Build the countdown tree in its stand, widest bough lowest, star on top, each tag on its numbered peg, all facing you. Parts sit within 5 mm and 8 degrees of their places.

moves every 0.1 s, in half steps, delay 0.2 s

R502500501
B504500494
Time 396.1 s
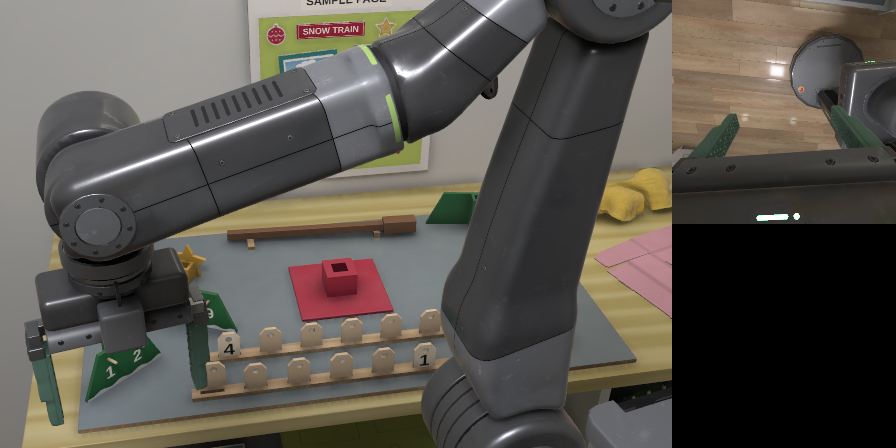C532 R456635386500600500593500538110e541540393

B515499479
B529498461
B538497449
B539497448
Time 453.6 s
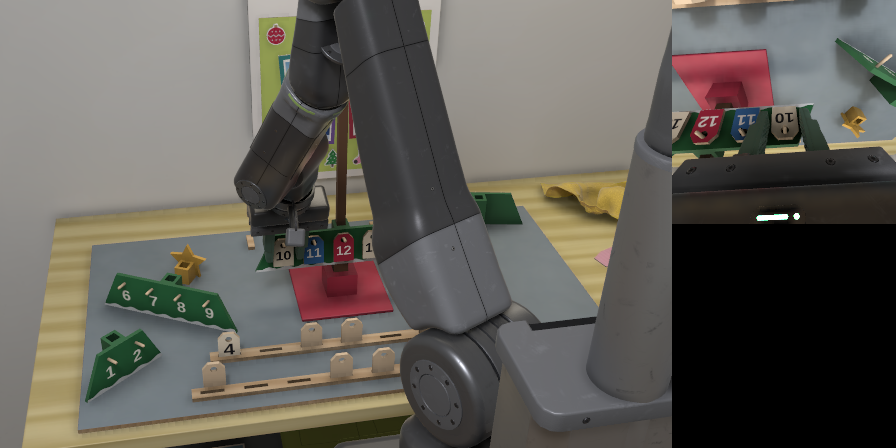C532 R481688521492594532403499477036e502555456

hold
R504490487
R510480471500504500500
R516472463500522500500
R524470461498544499500
R539470457498566499500
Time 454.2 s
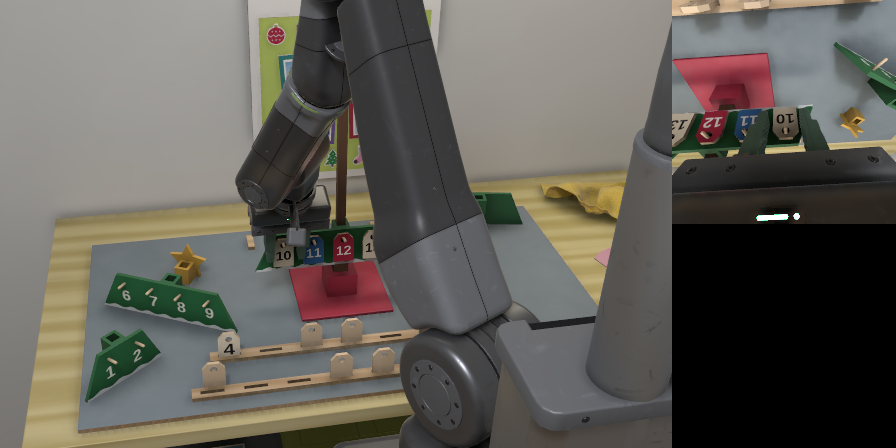C532 R482687518492594532402499478036e503554453

R555472456497582501506
R569476465497590501500
R580484475497592501500
R585494487496592503500
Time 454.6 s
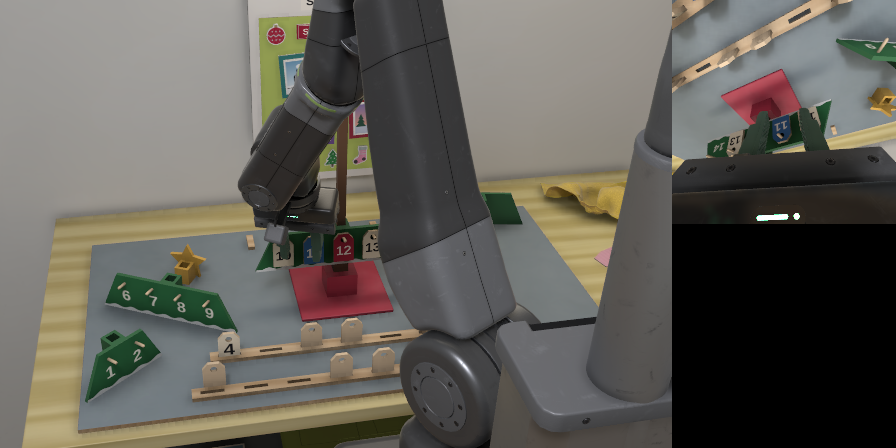C532 R489680509507595531403500523036e507549445

R584502493496592503500
R583506499497592501500
R581510503497592501500
R580514506499592502500
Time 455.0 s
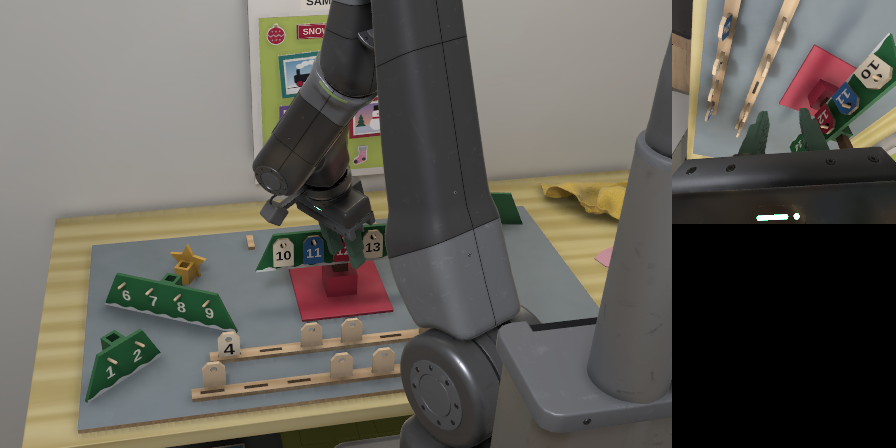C532 R507679506523596519439499579036e512548445

R579516508499592502500
R575518511501590503500
R572522512501590503500
R570524512501590503500
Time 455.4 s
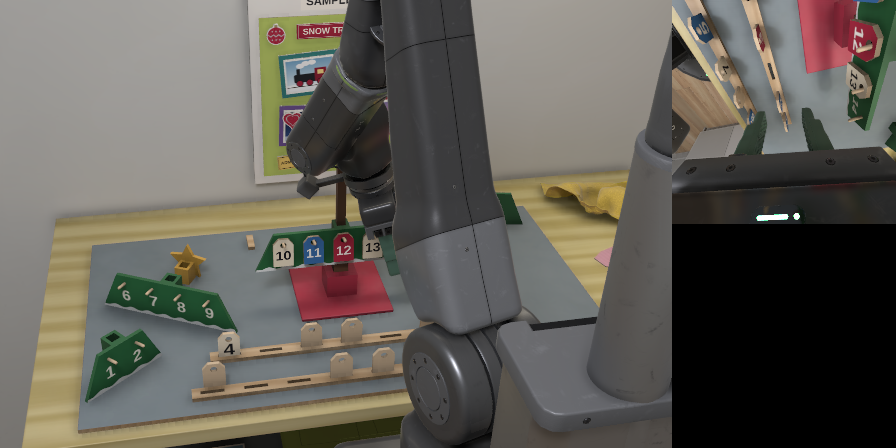C532 R524681507528596499503500600042e516551454

R567526513501590503500
R564530514502590501500
R560534514502588501500
R549536509502578501500
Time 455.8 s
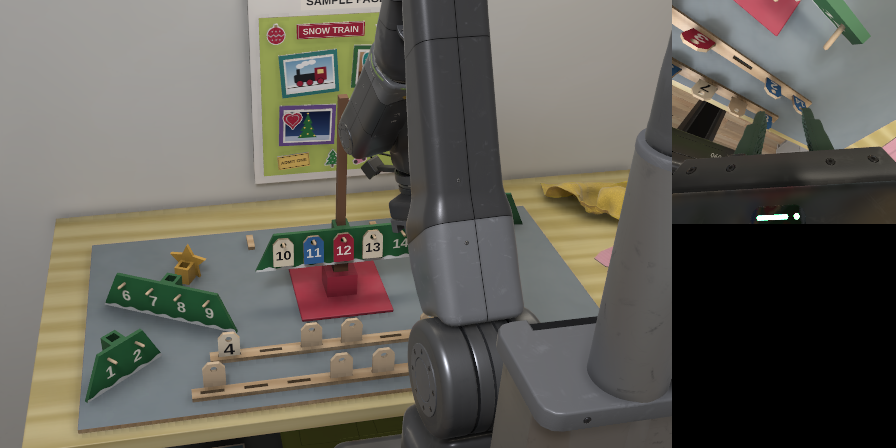C532 R539687510519597483565500576042e523555466

R536538504502562501500
R519536498502538501500
R508534493500518500500
R502522492
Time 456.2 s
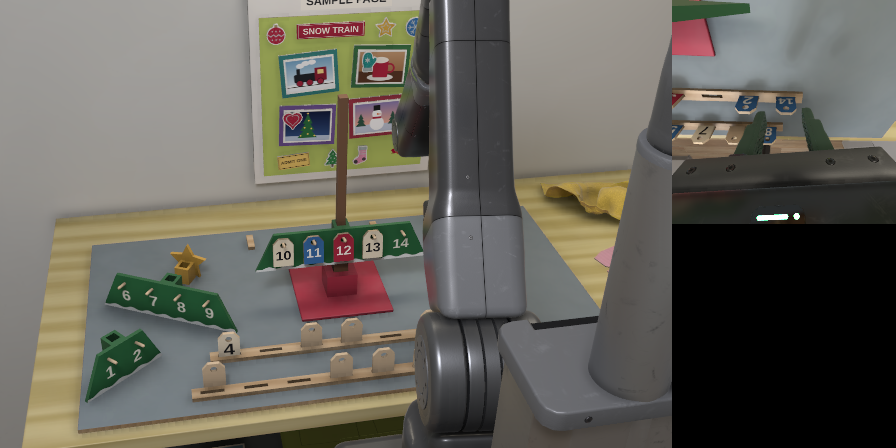C532 R549695512506597477596501528042e532561476

R501512494
R499504497
hold
hold
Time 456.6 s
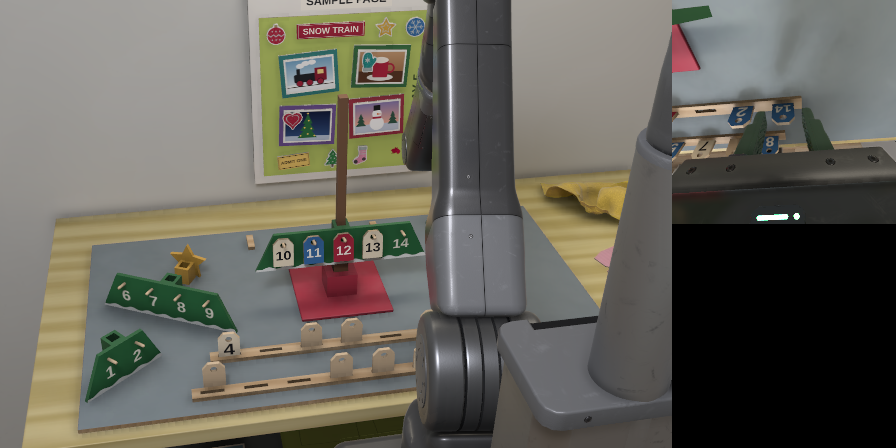C532 R551700511504597476598501520042e533564480

hold
R499516493
R499530488
R499532488
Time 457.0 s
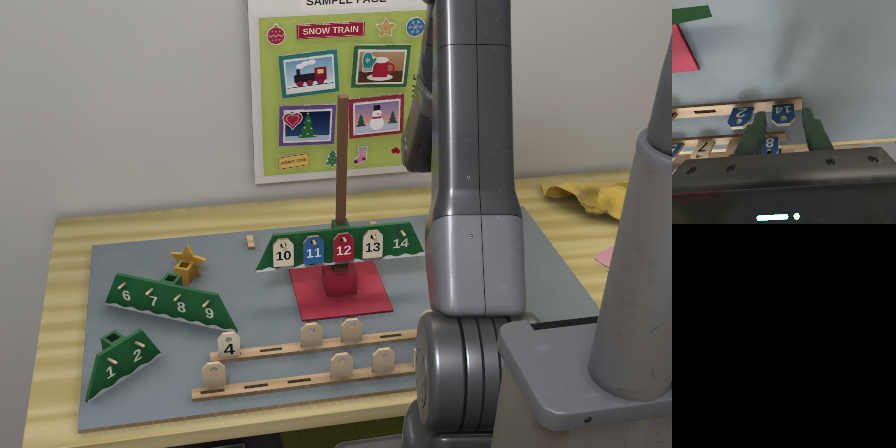C532 R550701511504597476598501520042e533564480

R500524491
R501514494
hold
hold
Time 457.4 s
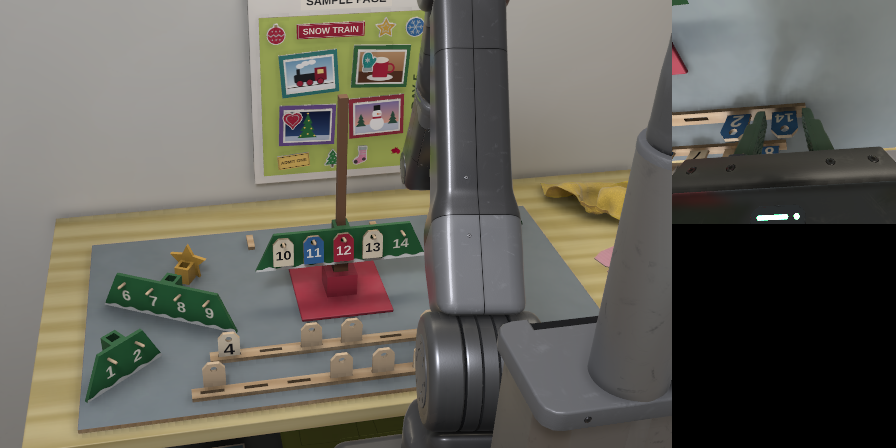C532 R550707510504597476598501520042e533567484

R499498497501500498460
R499498497501500498460
R499500497500500500460
R501500498500500500469
hold
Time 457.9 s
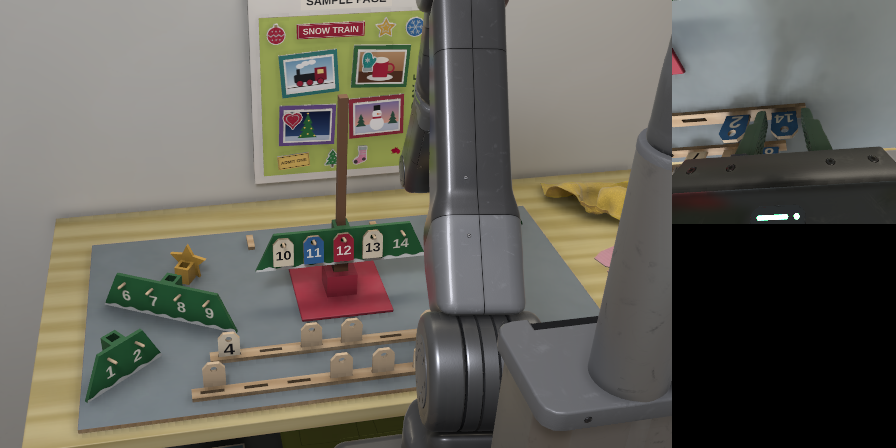C532 R550707509505597476598500520031e533568484

hold
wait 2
R498488499
R498476499500496500500
R498472499499476502500
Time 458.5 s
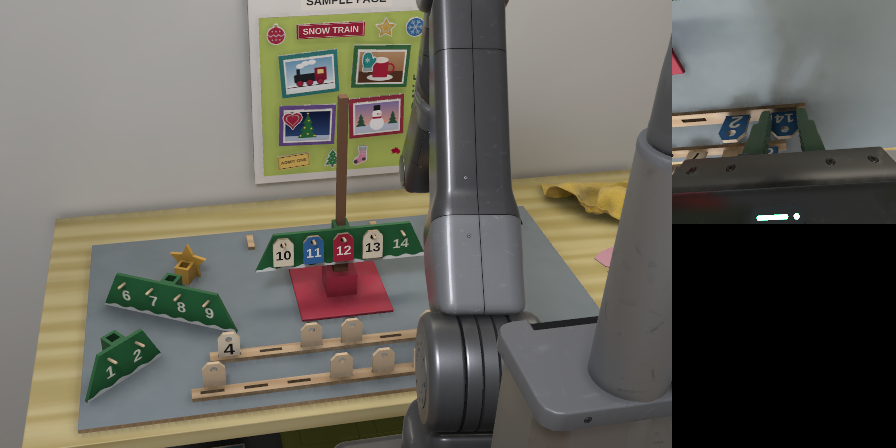C532 R551707509505597476598500520030e533568484

R496476500501452503500
R492478503502432501500
R487478504500420500500
R483478507499416502500
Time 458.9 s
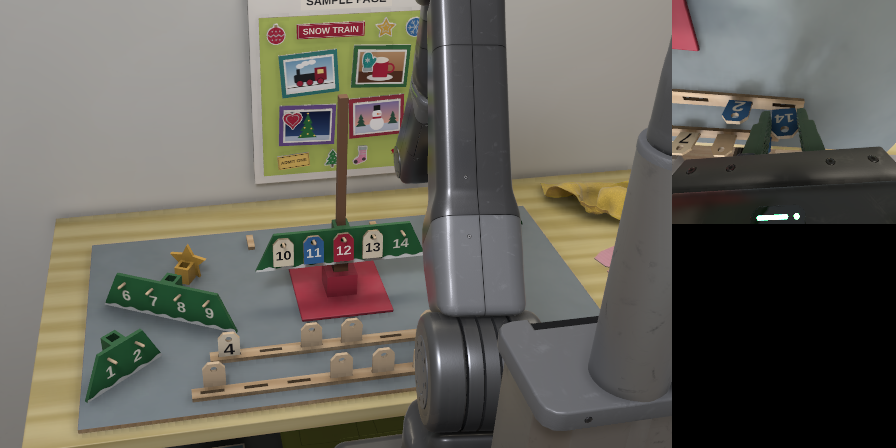C532 R550702510509597478590501543030e532564480

R480480508499414502500
R480482508499414502500
R480482508499414502500
R480482508499414502500
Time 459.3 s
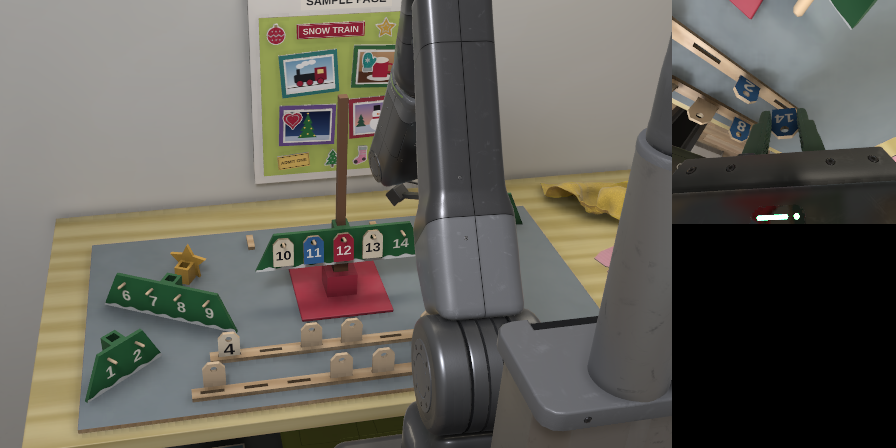C532 R546698511520597487547502588030e526561475

R479482512500414500500
R477482511500414500500
R477482511499414502500
R477484511497414501500
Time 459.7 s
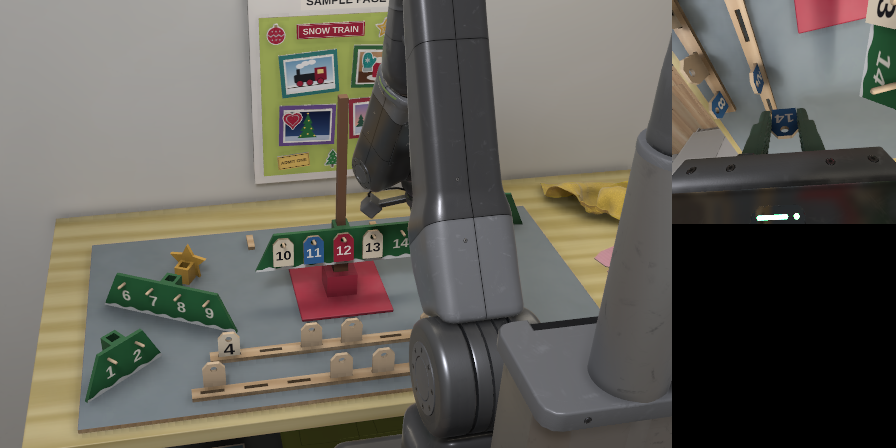C532 R542694514523597500484503599030e523558470

R477484511498414499500
R474484512498414499500
R474484512498414499500
R474486512498416499500
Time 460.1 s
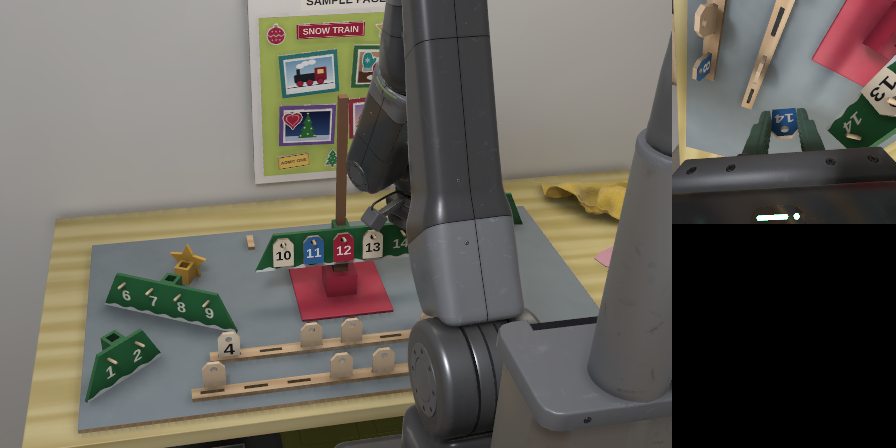C532 R537691516520597511434505575030e522555464

R476488513500418500500
R478488513500422500500
R481488515499428497500
R485492517499448497500
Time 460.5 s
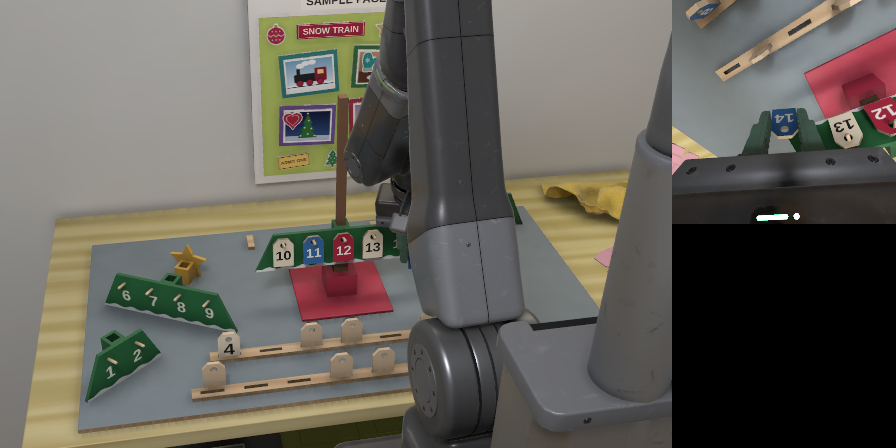C532 R531688520509597521401506515030e523552461

R489496517500468500500
R496500513500484500500
R498498508500494500500
R498498504
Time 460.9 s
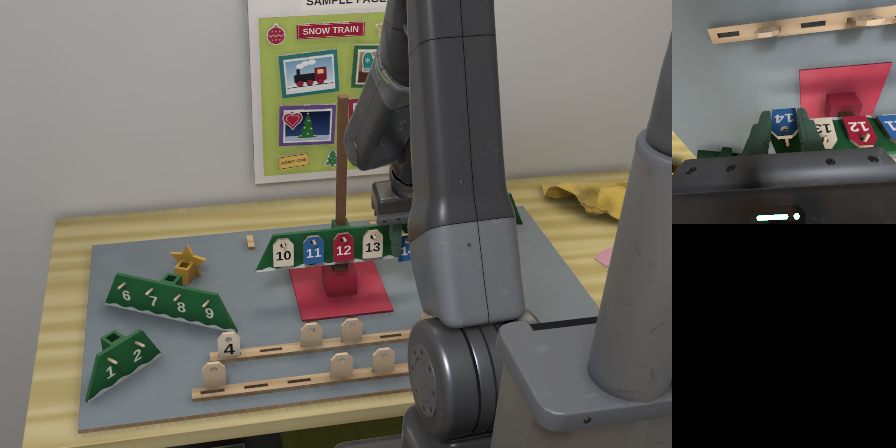C532 R528687524502597522402506481030e523552460

hold
hold
hold
R499502511
R496504522
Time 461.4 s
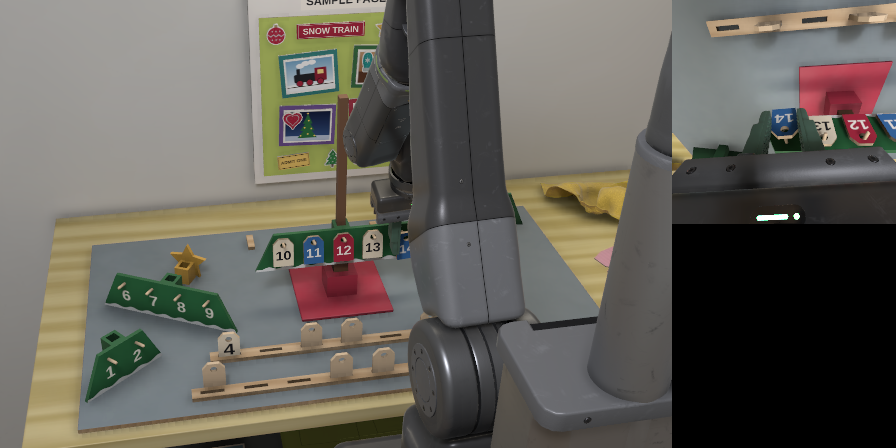C532 R528687525502597522402507480030e523553461

R495506524
R495506520501500498510
R498502513501500498506
hold
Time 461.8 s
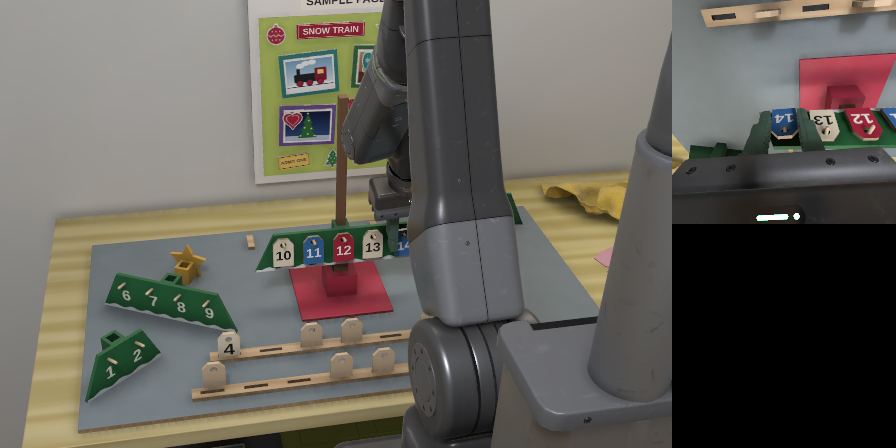C532 R527688528502598522402507480030e522554464

hold
hold
hold
hold
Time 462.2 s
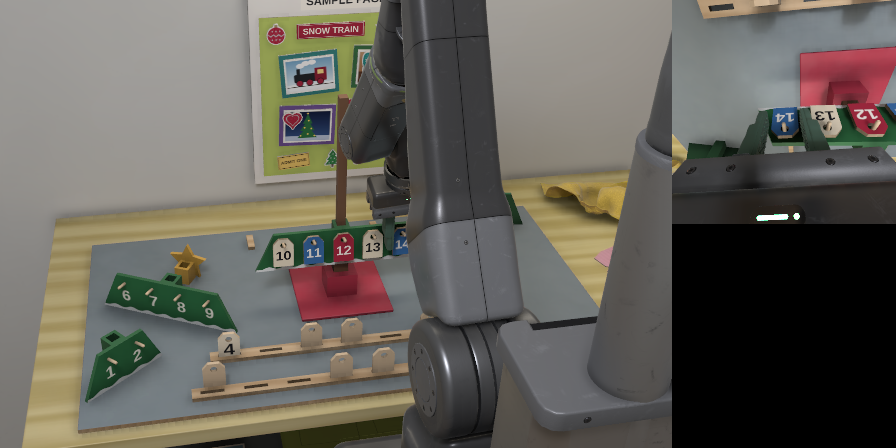C532 R527688530503597522402507480036e522555465

hold
R501488485
R502474470502504501500
R497456452504518502500
R485446441505534503490
R461442445506544501500
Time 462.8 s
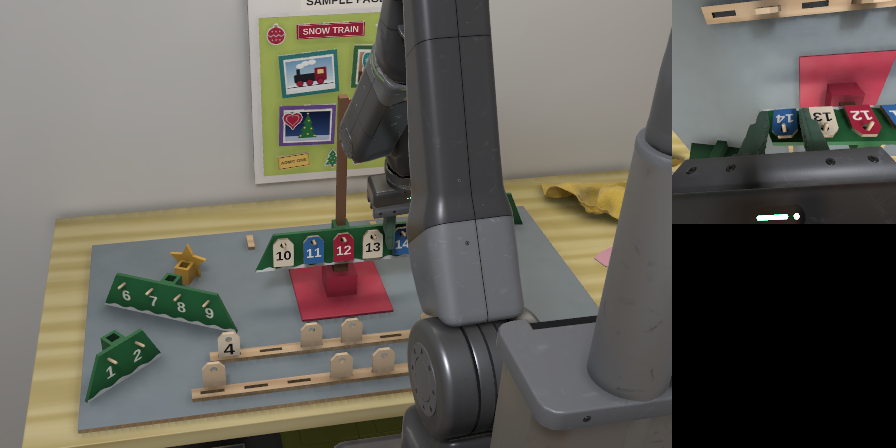C532 R527686527503597523402507481036e523553461

R436446454508548502500
R411458471508550502500
R398472485508552502500
R391484499509554500500
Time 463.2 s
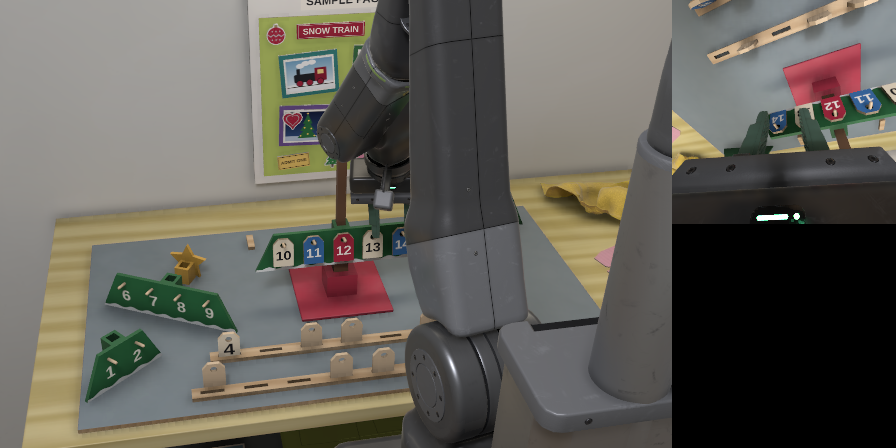C532 R519674516509596526401506511032e522546444

R388492505509554500500
R389498507508554497500
R391502508508554497500
R392508511508554497500
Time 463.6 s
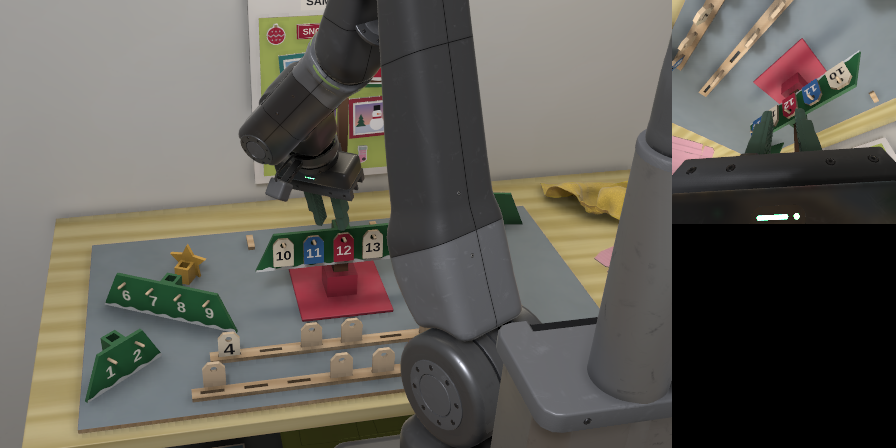C532 R496670515520594527412505548026e511548443

R392510511506554496500
R393514509506552496500
R393516509507552495500
R394518507505552494500
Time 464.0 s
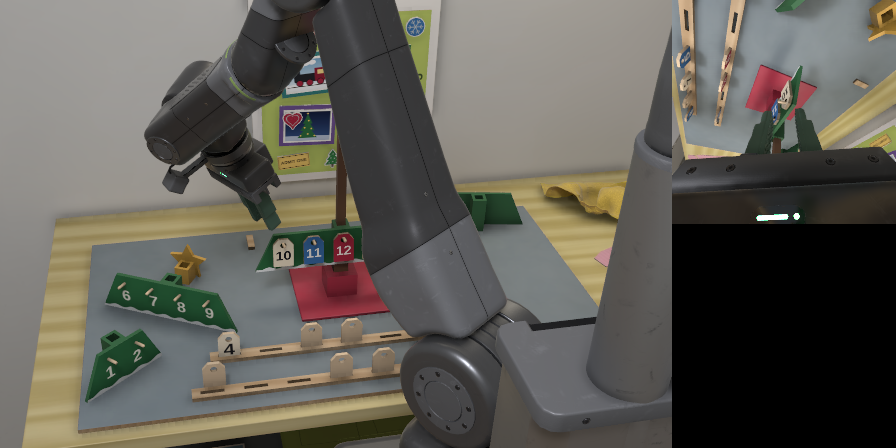C532 R472671518533592521439504579026e493556450

R394522505505552494500
R395526504504552493500
R396528502504554493500
R399534501504552493500
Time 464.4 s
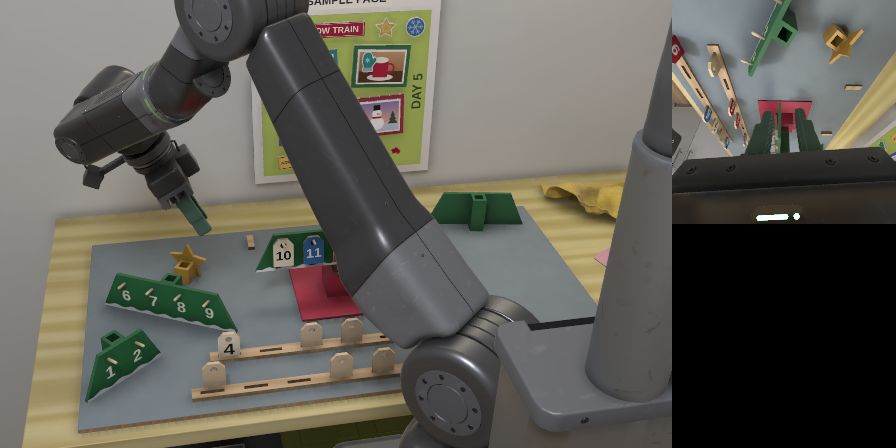C532 R448675520544589510473502596026e474572457

R408540496503548495500
R430546492501542494500
R454548488500534496500
R484544487501522498500
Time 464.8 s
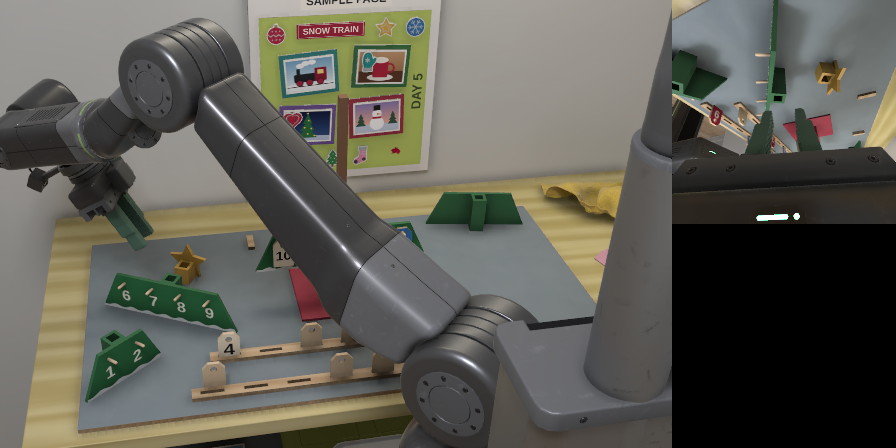C532 R426683520550586494512501599026e457595464

R505534489500510500500
R512520495
R510510498
hold
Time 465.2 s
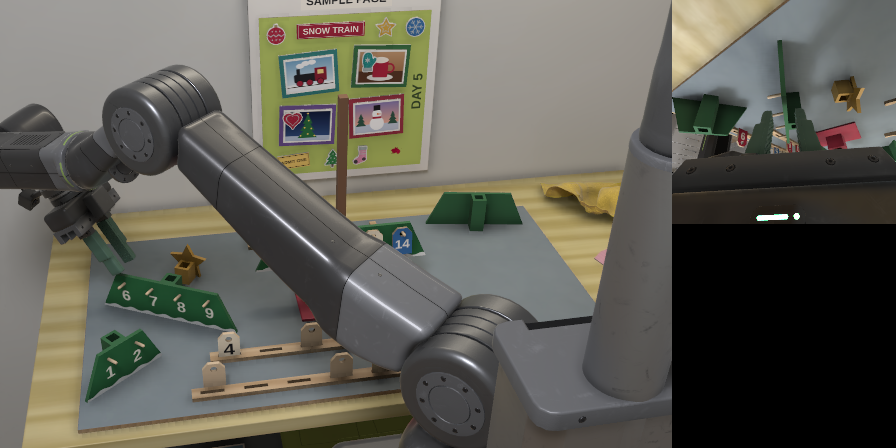C532 R421693518551585485529500596026e452607467

hold
hold
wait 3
R504496497
hold
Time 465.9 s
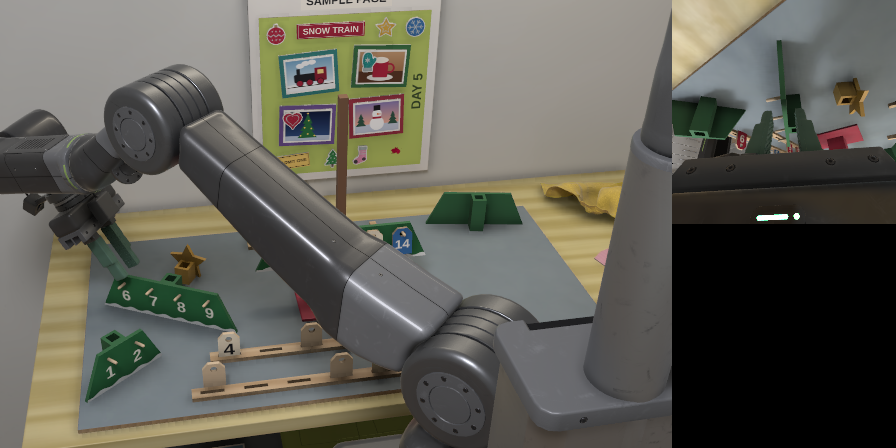C532 R422694517551585485529500596026e452607467

hold
hold
R510512498
R518526496
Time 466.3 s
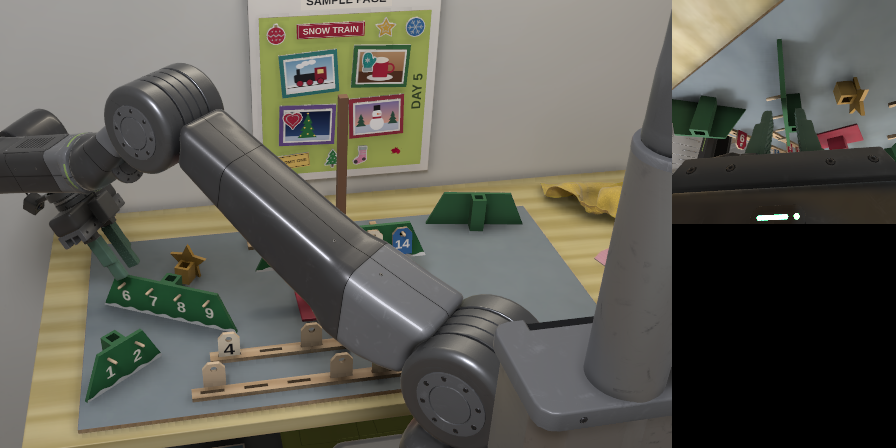C532 R422694517551585485529500596026e453606467

R526536493500502500500
R527538491
R521530493
R513518496
